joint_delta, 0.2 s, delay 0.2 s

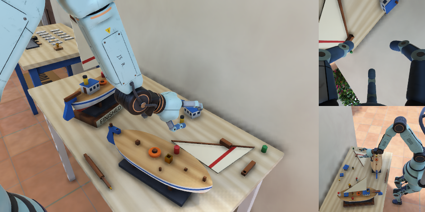R joints 0 26 129 1 -39 -12, 561 -8 169, 82 -2 -57, 56 19 81, 80, tips 0 -48 146, 41 24 146, -42 24 146. Torso joints 278. Base. Camera 97 -416 614, 53 63 -57, 76 -65 -1

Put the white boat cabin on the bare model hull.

R479530417493554282501t500500500i500500500m500500500 B500500500
